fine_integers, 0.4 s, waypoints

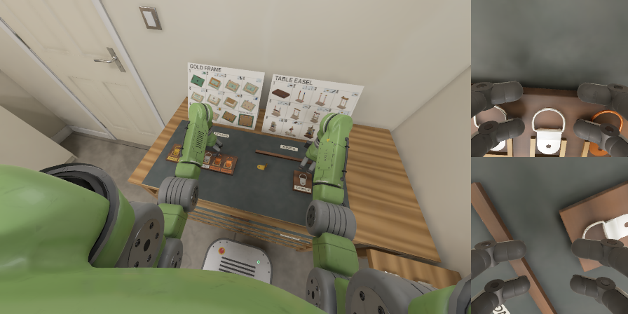R 553 -210 874, -1 1 -100, -92 38 1, 36, tips 18 -26 131, 18 26 131, -18 26 131, -18 -26 131. L 526 266 847, 0 1 -100, 5 -100 -1, 44, tips 18 30 131, 18 -30 130, -18 -30 130, -18 30 130. Base. Camera 102 18 1504, 54 14 -83, 25 -97 0
55341,-21033,87379,17474,-26094,-120,3611,1843,-2614,13056,1842,2598,13066,-1842,2591,13079,-1842,-2601,13082,52610,26592,84658,-31340,-749,-6,4413,1842,3028,13077,1842,-2985,13046,-1842,-2984,13042,-1842,3002,13031,0,0,0

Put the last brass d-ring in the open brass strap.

58980,-37295,87439,12810,-28713,3,3688,1843,-2624,13100,1842,2545,13052,-1842,2606,13077,-1842,-2633,13118,52628,26545,84652,-31334,-749,4,4457,1842,3036,13072,1842,-2955,13055,-1842,-3002,13065,-1842,3021,13043,-6,0,1
